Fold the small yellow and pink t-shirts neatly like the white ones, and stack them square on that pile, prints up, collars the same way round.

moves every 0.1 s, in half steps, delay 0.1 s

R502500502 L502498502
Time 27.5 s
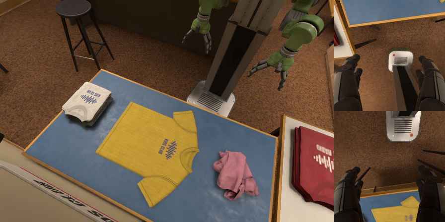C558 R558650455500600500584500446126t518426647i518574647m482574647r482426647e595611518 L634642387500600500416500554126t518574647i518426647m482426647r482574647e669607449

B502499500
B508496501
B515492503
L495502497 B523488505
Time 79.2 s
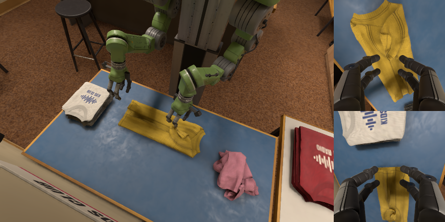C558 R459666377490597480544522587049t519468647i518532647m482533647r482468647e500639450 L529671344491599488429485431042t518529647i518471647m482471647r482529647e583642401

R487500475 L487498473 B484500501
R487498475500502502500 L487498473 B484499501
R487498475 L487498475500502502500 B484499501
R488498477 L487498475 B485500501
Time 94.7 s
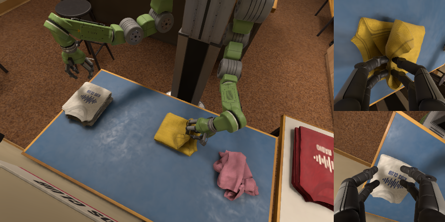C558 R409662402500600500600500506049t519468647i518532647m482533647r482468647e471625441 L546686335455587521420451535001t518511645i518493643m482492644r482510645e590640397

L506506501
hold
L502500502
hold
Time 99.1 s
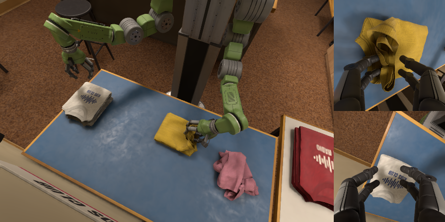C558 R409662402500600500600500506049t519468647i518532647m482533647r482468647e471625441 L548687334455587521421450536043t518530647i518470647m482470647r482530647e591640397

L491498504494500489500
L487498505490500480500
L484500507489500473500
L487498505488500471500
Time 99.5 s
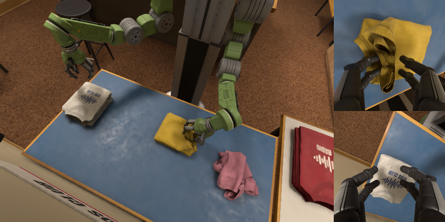C558 R409662402500600500600500506049t519468647i518532647m482533647r482468647e471625441 L546687335464592516416461538043t518530647i518470647m482470647r482530647e589640398

L491500504485500472500
L495504503485500472500
L500508502488500471500
L500510500488500471500
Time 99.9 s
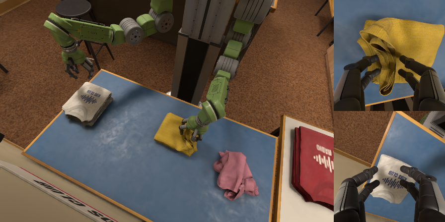C558 R409662402500600500600500506049t519468647i518532647m482533647r482468647e471625441 L544688335484599507410483541043t518530647i518470647m482470647r482530647e586639400

L502508498489500475500
L509506496493500484500
L520504494
L529502490
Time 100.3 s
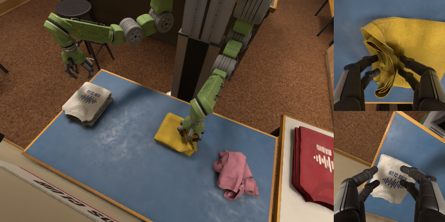C558 R409662402500600500600500506049t519468647i518532647m482533647r482468647e471625441 L546690334500600501409499541043t518530647i518470647m482470647r482530647e583639400

L536502485
L536502485
L536502485
L532502486
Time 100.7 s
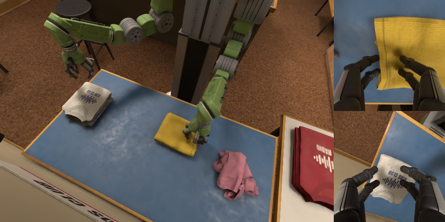C558 R409662402500600500600500506049t519468647i518532647m482533647r482468647e471625441 L553691331499600501409499541043t518530647i518470647m482470647r482530647e585639400

L529500488
L531500488
L531502488
L531502488
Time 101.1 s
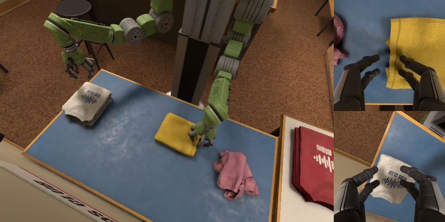C558 R409662402500600500600500506049t519468647i518532647m482533647r482468647e471625441 L559691328499600501409499541043t518530647i518470647m482470647r482530647e587638399

L529502490
L524502491
L517502495
L511500498
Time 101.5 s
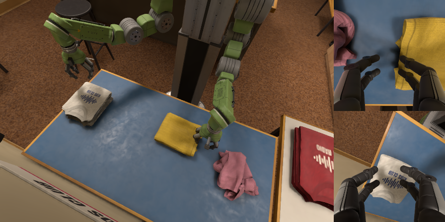C558 R409662402500600500600500506049t519468647i518532647m482533647r482468647e471625441 L564692325499600501409499541043t518530647i518470647m482470647r482530647e588638398

hold
hold
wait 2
L506484501498498500500
L512468501498494500500
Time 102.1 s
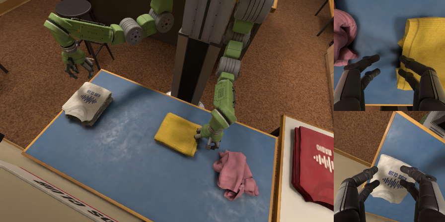C558 R409662402500600500600500506049t519468647i518532647m482533647r482468647e471625441 L565692325500600501409499541043t518530647i518470647m482470647r482530647e588638398

L516452499500490500500
L520442500500488500500
L522440503500482500500
L520440504500478500500
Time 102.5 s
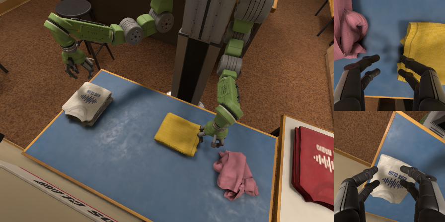C558 R409662402500600500600500506049t519468647i518532647m482533647r482468647e471625441 L568683325500600500406500535043t518530647i518470647m482470647r482530647e589635398

L519442506500476500500
L521444508500474500500
L520448512500472498500
L519450516502472498500
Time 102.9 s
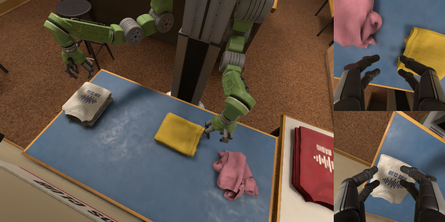C558 R409662402500600500600500506049t519468647i518532647m482533647r482468647e471625441 L572670326500600499402500518043t518530647i518470647m482470647r482530647e590629399

L521452519502472500500
L519454518500472500500
L516470513500480500500
L509484508500488500500
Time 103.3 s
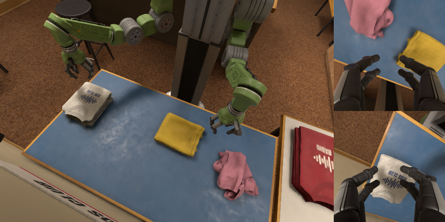C558 R409662402500600500600500506049t519468647i518532647m482533647r482468647e471625441 L576660329500600499400500497043t518530647i518470647m482470647r482530647e591623401

L505494505
L502498502
hold
hold
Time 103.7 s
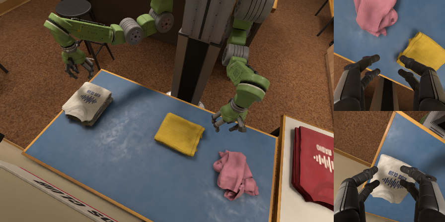C558 R409662402500600500600500506049t519468647i518532647m482533647r482468647e471625441 L577658330500600499400500492043t518530647i518470647m482470647r482530647e591623401

R518500494500504500500
R536500483500508498500e521494498 Le500502498
R557502473501510496500
R573504466501514496500
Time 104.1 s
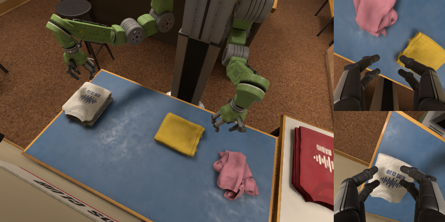C558 R412662400501600500600500503049t519468647i518532647m482533647r482468647e473624441 L576658330500600499400500492043t518530647i518470647m482470647r482530647e591623401

R580506462499516496500
R578506461499516496500
R578508461499516496500
R577508463499516494500
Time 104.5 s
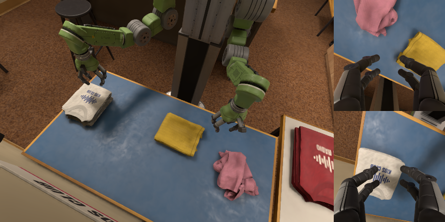C558 R428663392503600499600497492049t519468647i518532647m482533647r482468647e481626441 L577658330500600499400500492043t518530647i518470647m482470647r482530647e591623401

R577510463499516494500
R578510461499516494500
R578512461499514494500
R578512461499512494500
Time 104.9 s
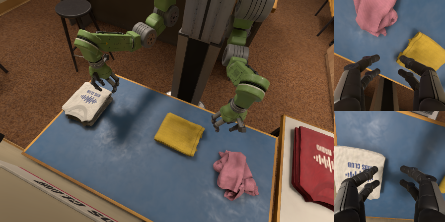C558 R445665383506600499598494480049t519468647i518532647m482533647r482468647e487629440 L577658330500600499400500492043t518530647i518470647m482470647r482530647e591623401

R580512460497510493500
R580512460497508493500
R580516460497508493500
R580518460497510493500
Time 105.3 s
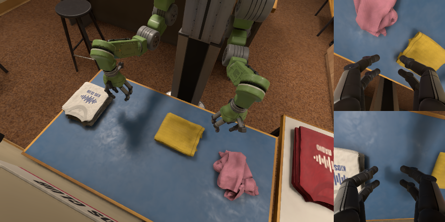C558 R462668374510599498596490473049t519468647i518532647m482533647r482468647e492632439 L577658330500600499400500492043t518530647i518470647m482470647r482530647e591623401

R580518460495510493500
R578518461495510493500
R575520463497508493500
R573522464497508493500
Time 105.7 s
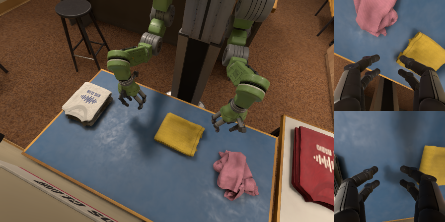C558 R479672365514599495593485466049t519468647i518532647m482533647r482468647e495639436 L577658330500600499400500492043t518530647i518470647m482470647r482530647e591623401

R568522467497508493500
R563522470497510493500
R559522474497508493500
R556526475497504495500
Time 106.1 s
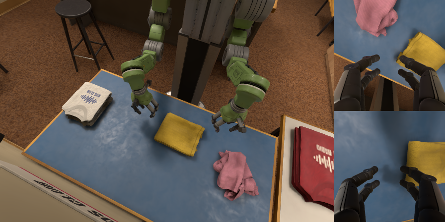C558 R494677357517598493590481460049t519468647i518532647m482533647r482468647e498645432 L577658330500600499400500492043t518530647i518470647m482470647r482530647e591623401

R554528475497502495500
R552530476
R543530480497502495500
R533530487
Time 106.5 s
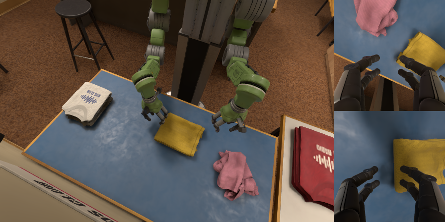C558 R505684352520598491588478459049t519467647i518532647m482533647r482468647e502649429 L577658330500600499400500492043t518530647i518470647m482470647r482530647e591623401

R522528494
R513526499
R504520499
R500514500
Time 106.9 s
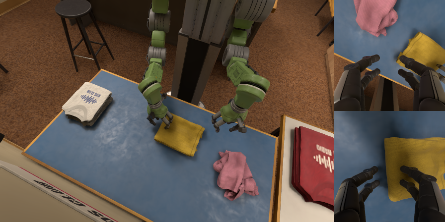C558 R511690349521597491588477458049t519467647i518532647m482533647r482468647e503651429 L577658330500600499400500492043t518530647i518470647m482470647r482530647e591623401

hold
hold
hold
hold
hold
